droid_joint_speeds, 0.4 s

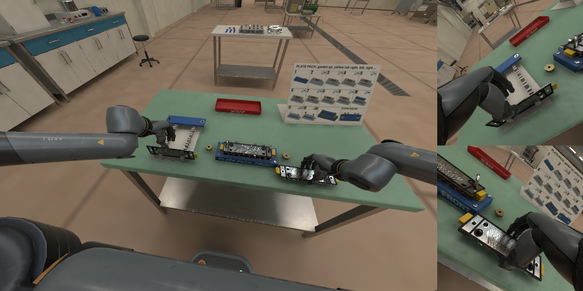R joints 63 104 -85 122 -120 31 -124, 472 -298 33, 2 7 -100, 100 1 2, 58, tips 17 9 124, 27 83 125, 6 83 125, -16 82 121. L joints 92 105 -116 140 42 -39 77, 494 270 102, 0 -7 -100, -100 3 0, 30, tips 17 -23 124, 26 -70 125, 6 -70 125, -15 -71 121. Torso joints 640. Base. Camera 128 11 542, 65 9 -75, 14 -99 0

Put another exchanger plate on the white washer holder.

[0.17, -0.01, 0.18, 0.10, 0.25, 0.31, -0.05, 0.29, 0.000, -0.008, 0.000, 0.001, 0.013, 0.000, 0.000, 0.017, 0.000, -0.003, 0.013, 0.000, 0.00, -0.01, 0.00, -0.01, 0.00, 0.00, 0.00, 0.69, 0.000, 0.000, 0.000, 0.000, 0.000, 0.000, 0.000, 0.000, 0.000, 0.000, 0.000, 0.000, 0.000, 0.000, 0.000, 0.000]
